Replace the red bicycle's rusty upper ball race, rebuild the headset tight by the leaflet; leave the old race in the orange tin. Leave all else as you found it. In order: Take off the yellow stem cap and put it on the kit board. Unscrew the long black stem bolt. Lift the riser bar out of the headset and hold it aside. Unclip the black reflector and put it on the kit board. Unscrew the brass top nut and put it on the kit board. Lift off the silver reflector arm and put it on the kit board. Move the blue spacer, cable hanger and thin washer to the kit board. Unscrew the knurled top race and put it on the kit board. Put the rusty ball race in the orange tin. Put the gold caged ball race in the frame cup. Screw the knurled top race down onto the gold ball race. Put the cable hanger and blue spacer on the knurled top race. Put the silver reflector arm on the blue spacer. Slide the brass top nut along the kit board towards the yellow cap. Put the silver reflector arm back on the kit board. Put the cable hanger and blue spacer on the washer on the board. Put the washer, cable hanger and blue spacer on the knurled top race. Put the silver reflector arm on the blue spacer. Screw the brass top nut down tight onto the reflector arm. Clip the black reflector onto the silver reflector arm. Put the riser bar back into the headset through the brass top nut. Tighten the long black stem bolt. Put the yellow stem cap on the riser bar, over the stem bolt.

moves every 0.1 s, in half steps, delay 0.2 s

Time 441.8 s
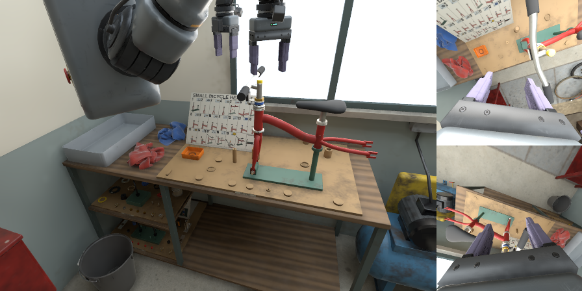C530 R531538416500600500402500481069e528456342 L505538486500600500565500424070e439454520

done
